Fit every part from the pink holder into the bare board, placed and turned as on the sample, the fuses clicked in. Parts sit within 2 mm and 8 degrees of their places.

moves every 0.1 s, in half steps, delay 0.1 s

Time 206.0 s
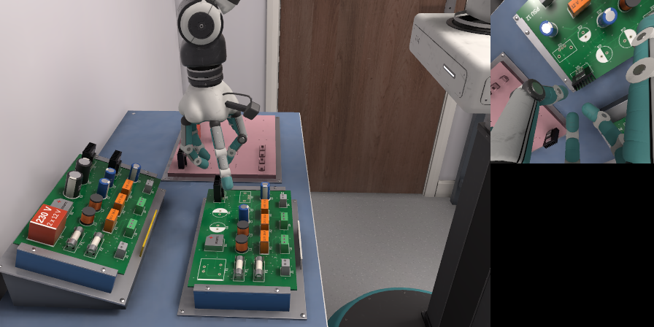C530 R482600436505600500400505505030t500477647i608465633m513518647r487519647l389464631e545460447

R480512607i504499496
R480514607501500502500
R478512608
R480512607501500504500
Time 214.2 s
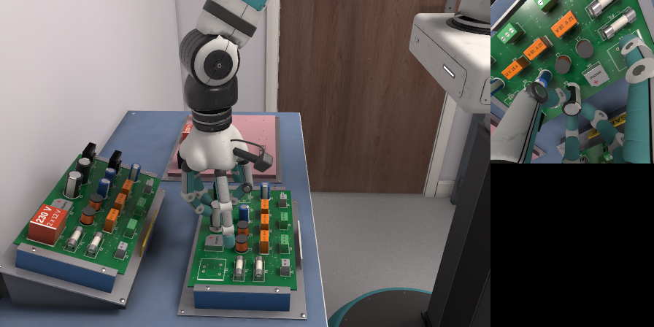C530 R486607402500600500400500505020t500482646i589471645m510514646r489514646l411471645e545465427

R501500502
R503502501503500501500
hold
R503500501
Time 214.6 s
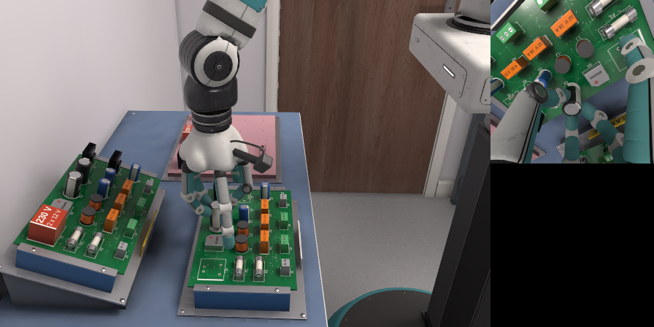C530 R486607402500600501400500506020t500482646i589471645m510514646r489514647l411471645e545465427

R501502504
R501504504
R501504502
R503502501
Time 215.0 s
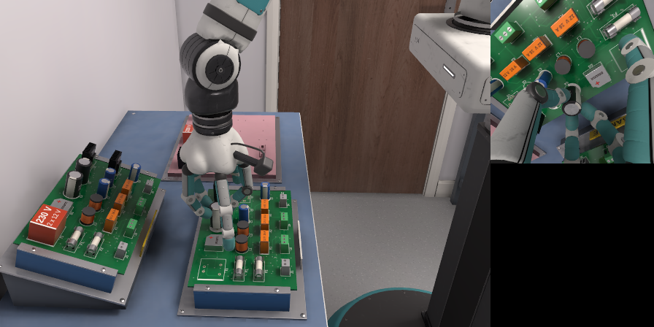C530 R486608402499600501400499505020t500482646i589471645m510514646r489514647l411471645e545465427

R503500501
hold
hold
R503500501t500507497m497495497r504495497
R503502501t500499500m500499500r500499500
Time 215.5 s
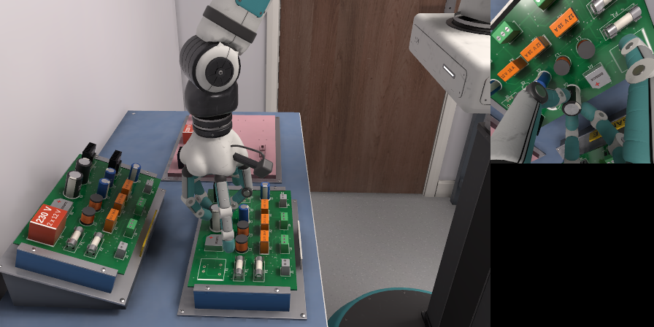C530 R486609402499600501400499505020t500482646i589471645m510514646r489514647l411471645e545466427

Rm500501500r500501500
Rm500501500r499501500
Rt500500499m500501500
Rt500499500i502499499m501501500r499501500l498499499
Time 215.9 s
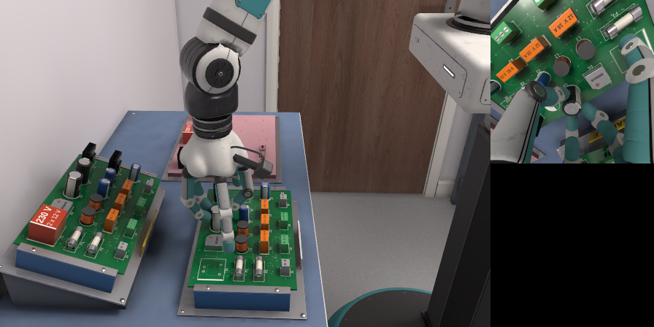C530 R486609401499600501400499505023t500480646i589471645m511516647r488516647l411471645e544466426

R501498504t500496500m503503500r497503500
R501496504r498503500
R501494504t500498500i507498497l493498497
R503490501i512496493m501502500l488496493
R501472504i513496492l487496492
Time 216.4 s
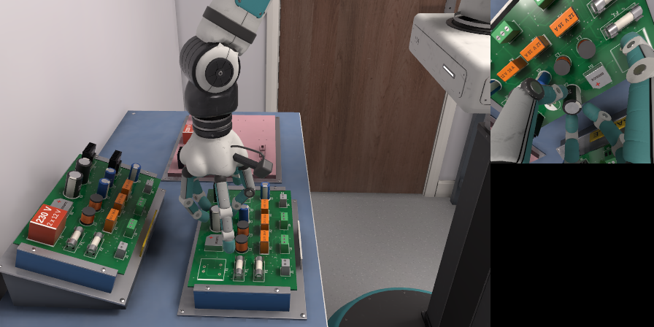C530 R486609402499600501400499505030t500476646i592470644m514518647r486519647l408470644e544466427

R500454511t500499501i513496491m501502500r499502500l487496491
R492450540t500495501i510497493m503504500r497504500l489496491
R487460572t500492500i508497494m505507500r495507500l492497493
R481480593502500499500t500492500i505498496
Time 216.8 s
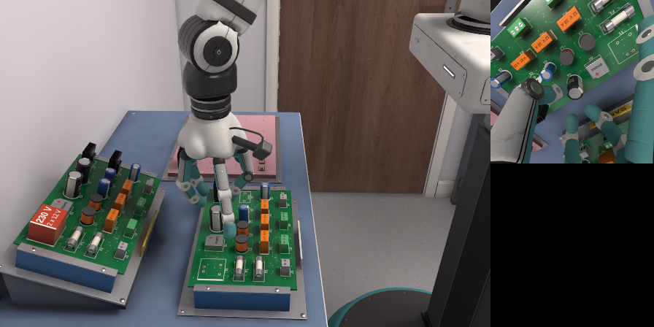C530 R485601405499600501400499505034t500475647i607465634m515520647r485520647l392465634e547461430

R477498601
R478510603t500498500
R479512605504500500500i501500499
R479512605
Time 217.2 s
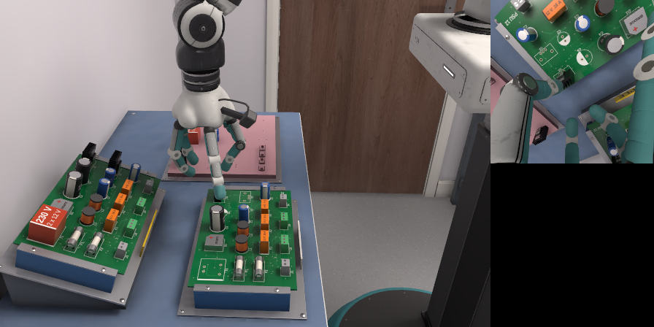C530 R480600426500600502400500505049t500467647i612463630m519526647r481526647l388463630e545460440

R478512603
R478512603503500501500
R481514604504500500500
R481514604
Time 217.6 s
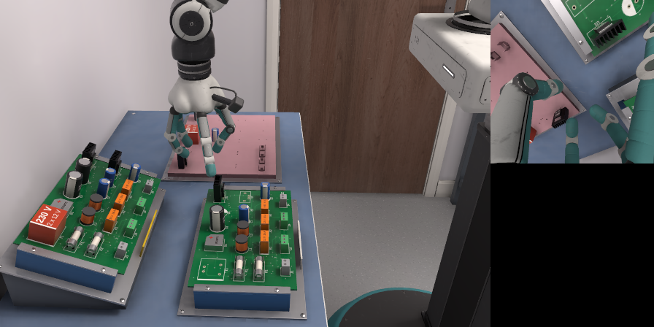C530 R475604452500600504400500505049t500468647i613464629m519526647r481526647l388463630e540464453

R478512603
R478512603504500499500
R479514605
R480516602503500501500
